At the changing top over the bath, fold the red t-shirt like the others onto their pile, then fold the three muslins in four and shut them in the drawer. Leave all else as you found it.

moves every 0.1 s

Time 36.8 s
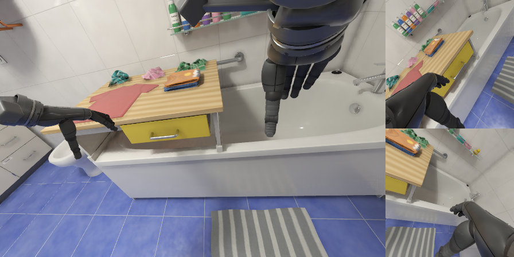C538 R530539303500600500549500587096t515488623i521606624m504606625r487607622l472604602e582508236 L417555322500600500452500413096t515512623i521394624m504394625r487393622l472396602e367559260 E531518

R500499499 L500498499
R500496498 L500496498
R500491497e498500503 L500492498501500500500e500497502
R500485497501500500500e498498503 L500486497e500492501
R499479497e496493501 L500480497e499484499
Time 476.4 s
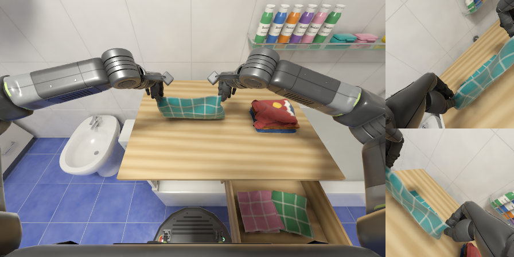C553 R529590354498599510480490597000t514540625i522549625m504547625r487547622l472549609e607557295 L468590354501599510482510402000t514461625i521449626m504453626r487453622l472451610e391547292 E500550

R500512483 L501512482
R500510484 L501511484
R500510486 L500509487
R500508489 L500508489
R500506492 L500505492
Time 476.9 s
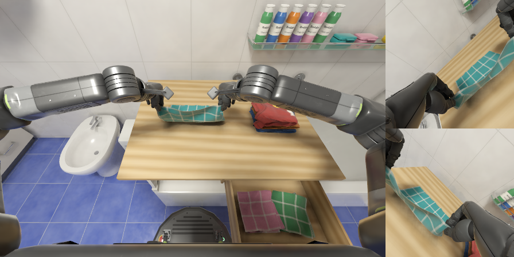C553 R529595348498599510480490597000t514540625i522549625m504547625r487547622l472549609e609559292 L468595347501599510482510402000t514461625i521449626m504453626r487453622l472451610e389550290 E500550

R500503495 L500503494
R500502496 L500502496
hold
R501500498
hold
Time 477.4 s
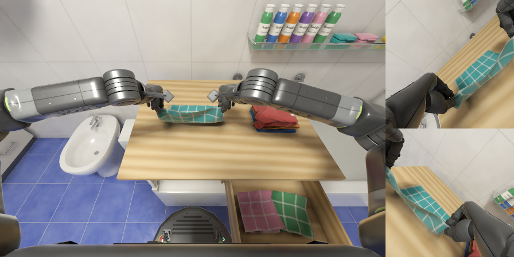C553 R529596347498599510480490597000t514540625i522549625m504547625r487547622l472549609e610560292 L468596346501600510482510402000t514461625i521449626m504453626r487453622l472451610e388551289 E500550

R500499499
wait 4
R501500499 L501500499
R501502499500501500500 L501502499
R503506499499501499500 L502506500499500500500
R504509499498501499500 L504509501498501500500
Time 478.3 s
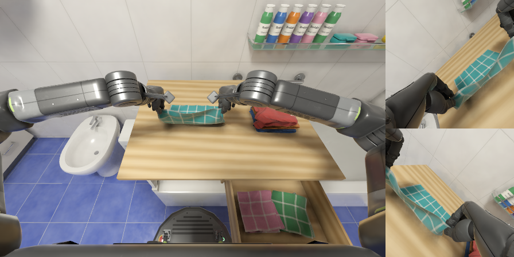C553 R529597347498600509481490598000t514540625i522549625m504547625r487547622l472549609e610561292 L469597346501600509482509402000t514461625i521449626m504453626r487453622l472451610e389552290 E500550

R506511500497502499500 L506511503498502500500e506502505
R506512501497502500500 L506512504497502500500e507500506
R506512502497502500500 L506511507497501500500e508502507
R506512503496501499500 L506511509496501501500
R505508509495501499500 L505508513496501501500
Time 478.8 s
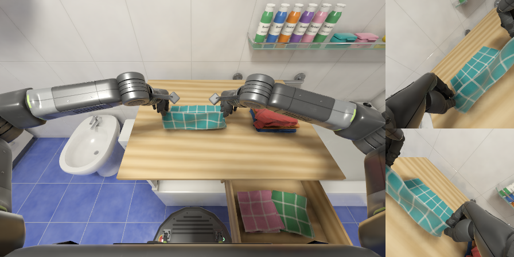C553 R532604347500600504483496599000t514540625i522549625m504547625r487547622l472549609e610563291 L471604349501600504479504402000t514461625i521449626m504452626r487453622l472451610e392553293 E500550

R503506515495500499500 L504506516495501501500
R503504520495500499500 L503504519495500501500
R503504522495500499500 L504504520495500501500
R502504522495500499500 L503504520495500501500
R502505521495500499500e488496510 L503506519495500501500
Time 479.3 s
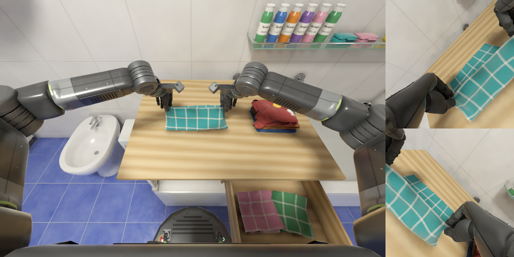C553 R534607358502600493483508598000t514540625i522549625m504547625r487547622l472549609e605563295 L473607360499600493479493403000t514461625i521449626m504452626r487453622l472451610e399553298 E500550

R502506519495500499500 L502507518496500501500
R502507518495500499500 L502508517496500501500
R502509518495500499500 L502509517495500501500
R502510518495500499500 L502510517495500501500
R502511517495500499500 L502510517495500501500
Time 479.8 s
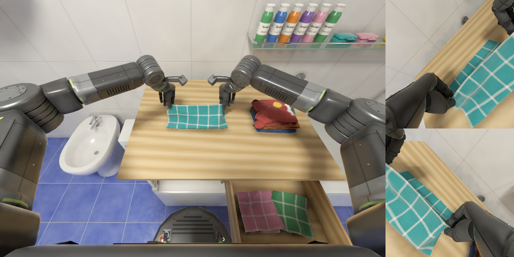C553 R535612368503598483484518597000t514540625i522549625m504547625r487547622l472549609e598562299 L475612369497599484479483404000t514460625i521449626m504452626r487453622l472451610e408555303 E500550

R501511517495500499500 L502510517495500501500
R501511516496500499500 L502510516495500501500
R501511516496500499500 L501511515496500502500
R501512516496500499500 L501512515496500502500
R501512516495501499500 L501513515496500501500
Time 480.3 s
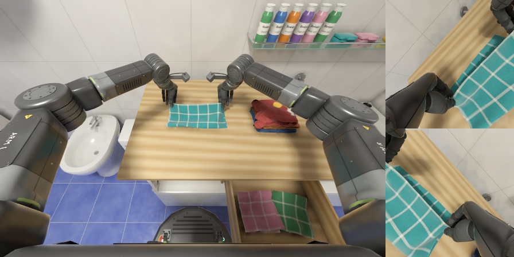C553 R536619376505596474484526595000t514540625i522549625m504547625r487547622l472549609e589564304 L475619377494597475479474406000t514460625i521449626m504452626r487453622l472451610e418558307 E500550

R501512515495501499500 L501513515496499501500
R500512515496500499500 L501513515496499501500
R500512513497500500500 L501512513496500501500
R501511511498500500500 L500511511
R501508508 L500508508499500501500
